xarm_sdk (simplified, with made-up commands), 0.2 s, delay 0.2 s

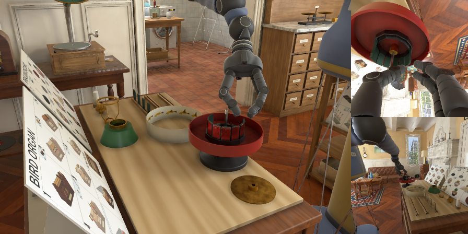R 642 86 171, 27 64 -72, -90 43 4, 17, tips 0 -21 177, 15 19 178, -15 19 178. Camera 1069 731 493, -30 -86 -42, -94 33 0
arm.set_servo_cartesian([642.0, 85.5, 170.5, 176.9, 43.5, -117.5])
arm.set_gripper_position(95)
arm.move_thumb(0.0, -20.5, 176.5)
arm.move_index(15.2, 19.2, 178.1)
arm.move_middle(-15.2, 19.0, 178.2)

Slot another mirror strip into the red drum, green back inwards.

arm.set_servo_cartesian([670.3, 5.7, 188.3, 177.6, 43.7, -112.5])
arm.set_gripper_position(98)
arm.move_index(15.2, 19.7, 177.6)
arm.move_middle(-15.2, 19.1, 178.4)
